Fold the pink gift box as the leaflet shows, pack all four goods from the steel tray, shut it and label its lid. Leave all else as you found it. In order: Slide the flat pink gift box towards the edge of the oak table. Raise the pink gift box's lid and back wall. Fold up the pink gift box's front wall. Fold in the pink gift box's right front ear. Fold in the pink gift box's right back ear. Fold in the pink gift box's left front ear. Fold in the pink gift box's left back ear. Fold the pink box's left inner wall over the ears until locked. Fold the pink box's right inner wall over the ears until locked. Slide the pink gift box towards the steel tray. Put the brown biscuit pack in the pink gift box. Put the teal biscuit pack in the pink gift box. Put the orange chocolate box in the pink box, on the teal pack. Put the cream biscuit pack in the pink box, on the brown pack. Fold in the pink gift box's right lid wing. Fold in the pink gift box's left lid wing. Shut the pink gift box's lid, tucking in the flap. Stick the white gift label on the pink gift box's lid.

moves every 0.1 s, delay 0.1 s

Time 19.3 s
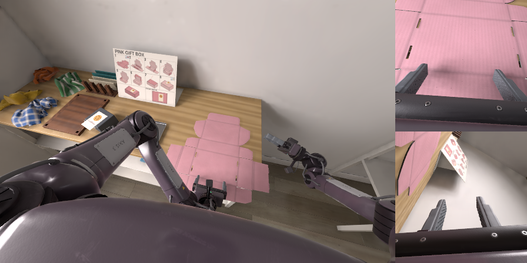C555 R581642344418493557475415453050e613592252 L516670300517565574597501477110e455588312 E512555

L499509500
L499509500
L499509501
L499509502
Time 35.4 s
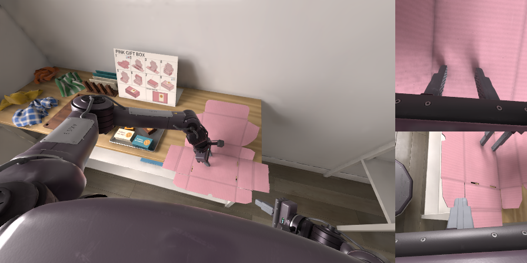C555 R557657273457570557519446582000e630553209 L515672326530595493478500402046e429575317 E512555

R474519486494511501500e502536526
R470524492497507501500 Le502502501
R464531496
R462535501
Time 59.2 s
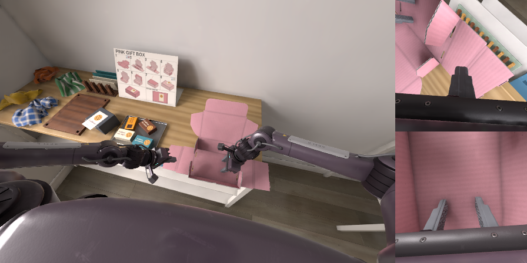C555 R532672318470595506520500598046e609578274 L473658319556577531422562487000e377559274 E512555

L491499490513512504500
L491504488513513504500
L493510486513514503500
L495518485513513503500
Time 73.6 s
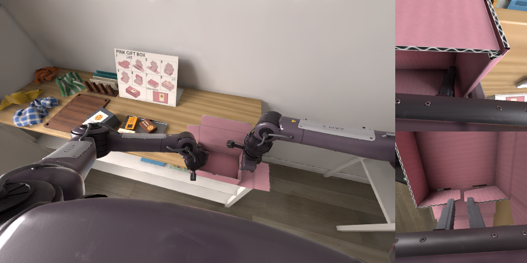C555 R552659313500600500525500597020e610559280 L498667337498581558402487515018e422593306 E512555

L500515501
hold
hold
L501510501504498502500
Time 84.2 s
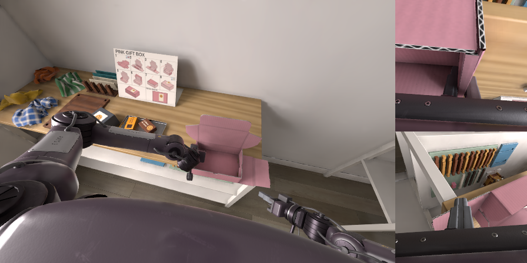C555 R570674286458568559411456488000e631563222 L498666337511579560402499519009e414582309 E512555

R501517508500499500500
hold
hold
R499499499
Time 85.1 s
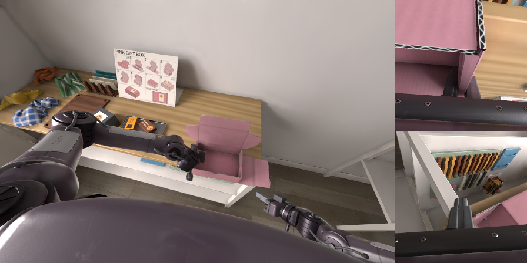C555 R571679288457568559411456486000e630566226 L498666337511579560402499519009e414582308 E512555

hold
R499500500
hold
R498500495 L499508499
R496500486 L499504499
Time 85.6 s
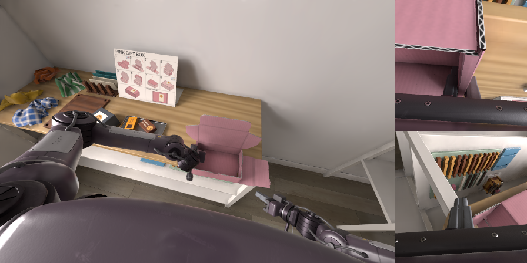C555 R570679287457568559411456486000e630566226 L498666337511579560402499519009e414582308 E512555

R496499484 L499502499501502500500
R498499491 L500502498501504500500
R499499500500501500500 L500504498501504500500
R500500508500502500500e499503500 L499508498
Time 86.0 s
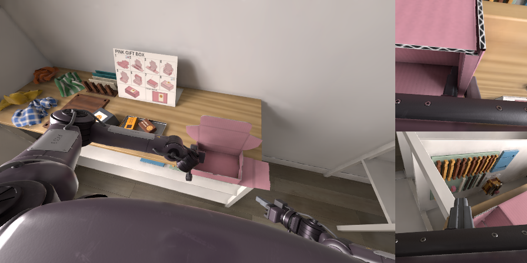C555 R569679283457568560411456487000e630566223 L498666336513579560403500522009e414580308 E512555

R500500510 L498510499
hold
L498510499501501501500
hold
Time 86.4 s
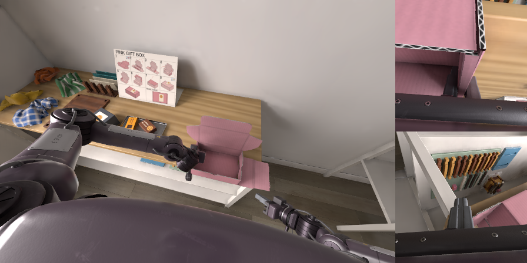C555 R570680286458568560411456488000e630567224 L498667337513579560403499523009e414580309 E512555

hold
R501497511
R504494521
R506488520
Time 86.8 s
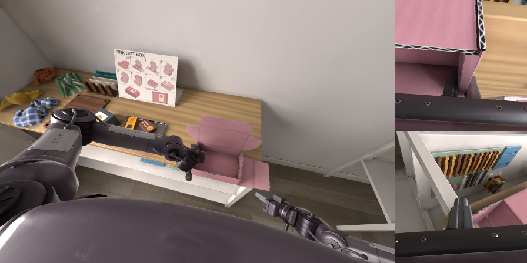C555 R571679291458568560411456488000e630567225 L498667337513579560403499523009e414580309 E512555

R505481512
R503475508
R499472506500500499500
R494471507500501499500
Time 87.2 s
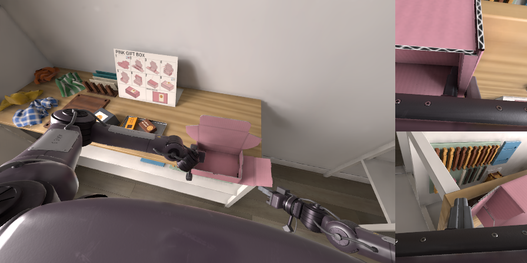C555 R572669294458569560411456488000e631561220 L498667337513579560402500521009e414580309 E512555

R488472509500501499500
R484474512500501499500
R482476514500501499500
R481479517500501499500
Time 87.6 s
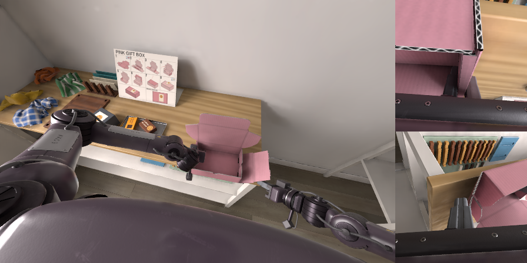C555 R566658298460570560410458490000e631557218 L498667337512579560402500521009e414581309 E512555

R481481521
R482482525500501500500
R483484526500501499500
R482487525 L500510496
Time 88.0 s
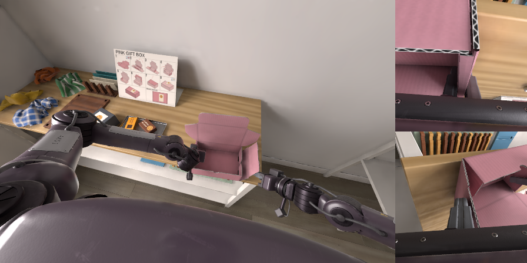C555 R559651307462571560409459491000e631560223 L498667338512579560402499520009e414581309 E512555

R483489523500500500532
R486495521500499501500
R490502518501498502540
R494508515502497504540
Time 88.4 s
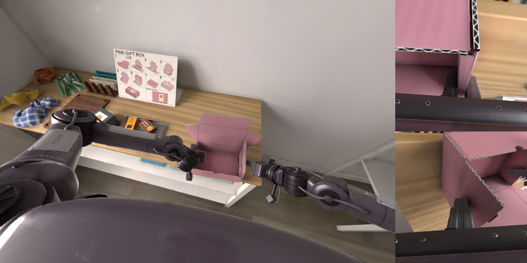C555 R553649316460570559410458489000e631563231 L498667337512579560402499521009e414581309 E512555

R496512512503497505540
R495514513502498503540e497508516
R493512514500500500540
R493506511500500500540
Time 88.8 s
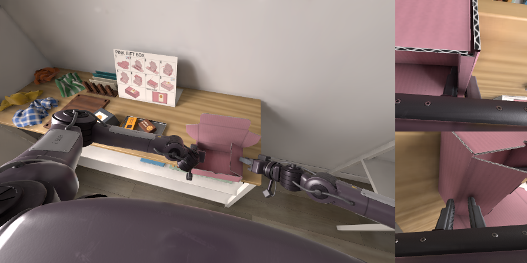C555 R552654322455567560412454486036e629566237 L498667338511579560402499520009e414581309 E512555

R495503504500500500530
hold
hold
hold
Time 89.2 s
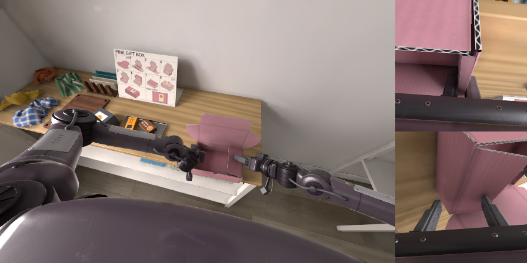C555 R551655322455566560413453486066e629567238 L498667337512579560402499521009e414581309 E512555

R497503505500499499494
R496505510500499498488
R496506512499500496500
R497507510498503493487
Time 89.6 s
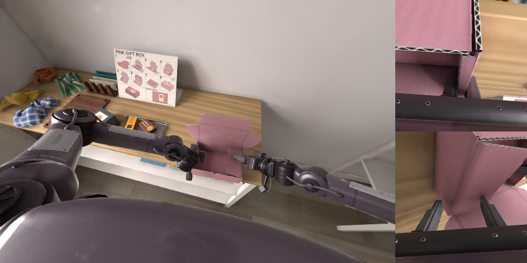C555 R550656325456568559412455485055e628569241 L498667337512579560402499521009e414581309 E512555

R497507506498507490500
R497508501498509487496
R499508499497510486500
R498509499496510486497
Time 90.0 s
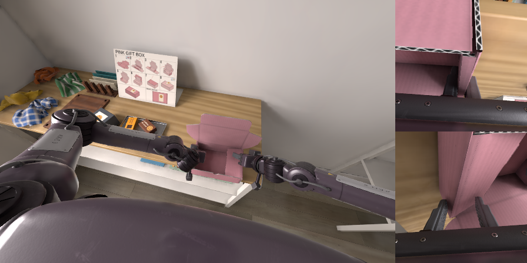C555 R549659327476576561404471498046e625572248 L498667337512579560402499521009e414581309 E512555

R499508500497510486500
R499509499497509487497
R500509499496509487500
R500510499496510486503
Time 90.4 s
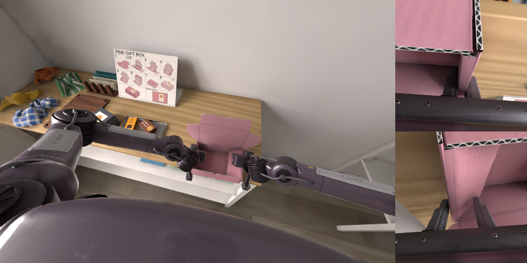C555 R550662327501580559401492513040e620578257 L498667337512579560402499521009e414581309 E512555

R502508500497510486500
R502507500497510486508
R503506500497510486500
R504506499497510487486
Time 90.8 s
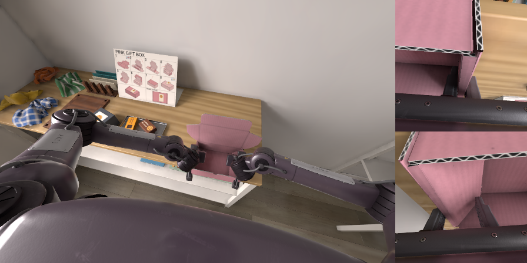C555 R551665326526580554405513527049e608592262 L499667337513579560402499521009e414581308 E512555

R506504498498506492500
R506503497499502497490
R508501498500501499468
R508500499
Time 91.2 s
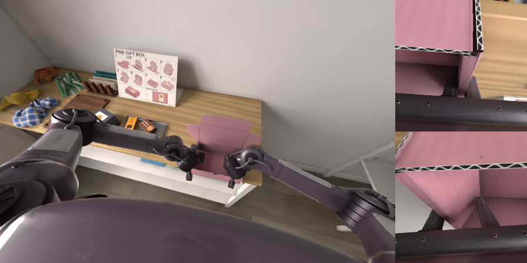C555 R553666326534578551407520532039e604599259 L499667337513579560402499522009e415580309 E512555

R506499499
R504498500
R504498500
hold
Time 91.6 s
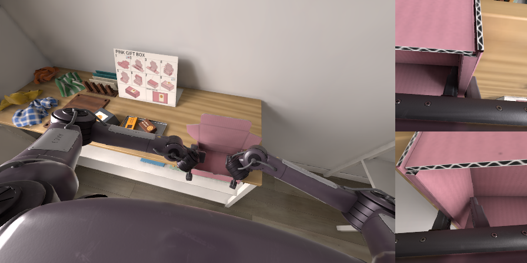C555 R555664325533578553407518531019e606596260 L498667337514579560403500522009e414580309 E512555

R500502503499501498496
hold
R500501502499502498500
hold
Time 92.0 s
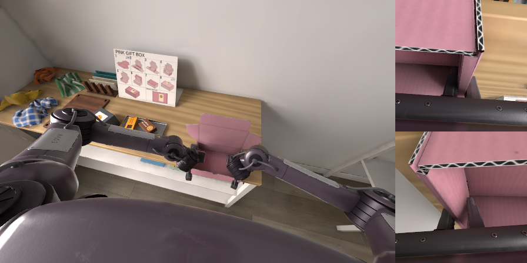C555 R555664325533579552407519531019e606597259 L498667337513579560402500522009e414580309 E512555

hold
R499507502500500500500
R499512502500499502500
R499514502500500502500e503485514
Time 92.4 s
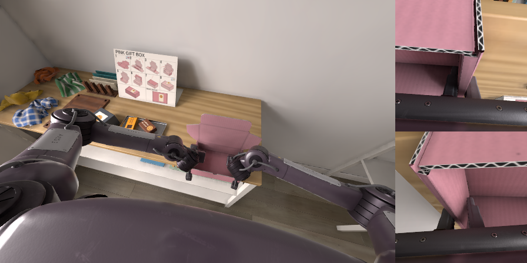C555 R554666326530579554406516529018e608592262 L498667338513579560402499522009e414580309 E512555

R500517501499500501500
R500518501499500500500
R501517500
R501518500
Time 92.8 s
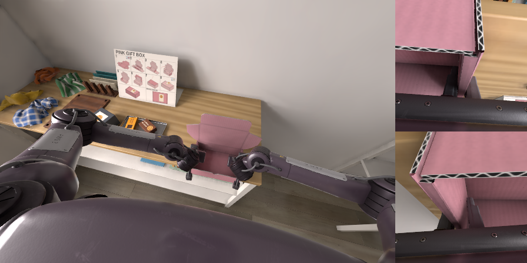C555 R555668327527581553405513527018e610588265 L499667338513579560402499522009e415581310 E512555

R501519500
R500518501
hold
hold
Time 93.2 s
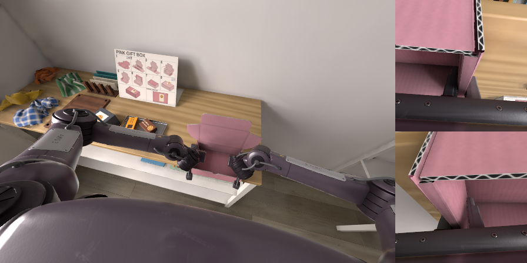C555 R555669327526582551405513527018e610589265 L499667338513579560402499522009e415581310 E512555

R500511502 L499505497
R500506502 L499501497
R500501502 L499500497
R500497502504501497510 L499500497501502500519
